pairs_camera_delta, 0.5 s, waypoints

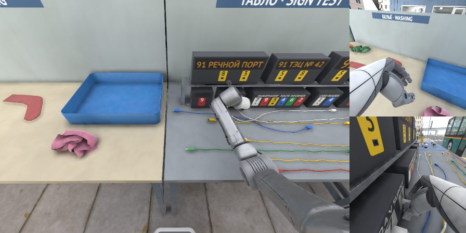R 371 -66 871, 0 17 98, 100 8 -2, 0, tips 18 42 121, 19 65 122, 7 49 67, -11 46 60. L -641 -1 458, 49 24 84, 64 55 -53, 28, tips 15 -29 134, 25 -72 136, 6 -72 135, -11 -73 131. Base. Head 0 46. Camera 1435, 0 -70 -72

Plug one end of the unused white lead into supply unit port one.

R: position x=+0 y=+0 z=-8 rotation rx=+0.2 ry=-0.2 rz=-0.1 grip=+1 thumb thumb_x=+0 thumb_y=-1 thumb_z=+0 index index_x=+0 index_y=+1 index_z=+0 middle middle_x=+0 middle_y=-1 middle_z=+1 ring ring_x=+0 ring_y=+0 ring_z=+0 | L: position x=+0 y=-1 z=+3 rotation rx=-0.1 ry=-0.1 rz=+0.0 grip=+1 thumb thumb_x=+0 thumb_y=+1 thumb_z=+0 index index_x=+0 index_y=+0 index_z=+0 middle middle_x=+0 middle_y=+0 middle_z=+0 | base forward=+1 left=+0 turn_left=+0.1
